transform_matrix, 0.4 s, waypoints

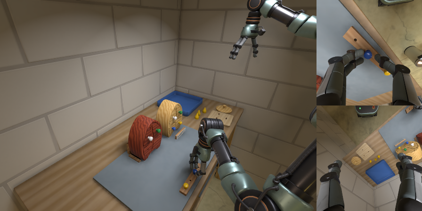R 622 19 1349, 0 0 -100, 0 100 0, 126, tips 0 -75 146, 12 74 147, -12 74 147. L 362 400 915, 2 14 -99, -99 17 0, 25, tips 0 21 145, 12 -21 146, -12 -20 146. Base. Camera -72 736 1520, 83 -29 -47, -32 -95 1
right matrix: -1.000 0.002 -0.002 0.622 0.002 1.000 -0.001 0.019 0.002 -0.001 -1.000 1.349; gripper: 0.126; thumb: 0.000 -0.075 0.146; index: 0.012 0.074 0.147; middle: -0.012 0.074 0.147
left matrix: -0.164 -0.986 0.024 0.362 -0.976 0.166 0.138 0.400 -0.141 -0.001 -0.990 0.915; gripper: 0.025; thumb: 0.000 0.021 0.145; index: 0.012 -0.021 0.146; middle: -0.012 -0.020 0.146
base: 0.000 0.000 0.000

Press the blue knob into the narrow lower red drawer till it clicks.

right matrix: -1.000 0.002 -0.003 0.622 0.002 1.000 -0.001 0.019 0.003 -0.001 -1.000 1.349
left matrix: -0.164 -0.986 0.023 0.362 -0.977 0.165 0.138 0.400 -0.140 0.000 -0.990 0.910; gripper: 0.020; thumb: 0.000 0.017 0.145; index: 0.012 -0.016 0.147; middle: -0.012 -0.016 0.147
